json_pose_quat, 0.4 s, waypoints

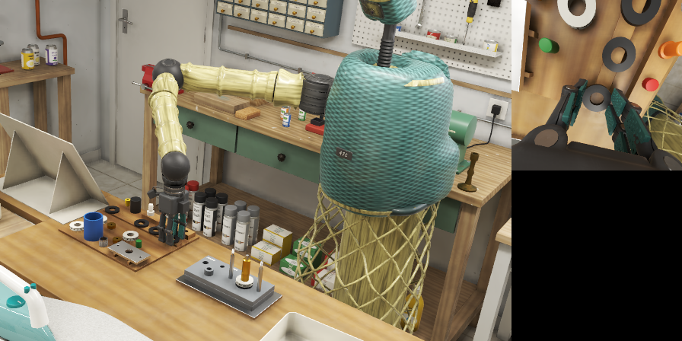R 665 -276 37, 0 0 -100, -99 -15 0, 43. Camera 1878 1053 1042, -70 -59 -39, -67 74 9
{"arm": {"position": [0.665, -0.276, 0.037], "rotation": [0.003, 0.757, -0.653, 0.000], "gripper": 0.043}}

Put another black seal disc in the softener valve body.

{"arm": {"position": [0.666, -0.264, 0.141], "rotation": [0.002, 0.757, -0.653, 0.000], "gripper": 0.041}}
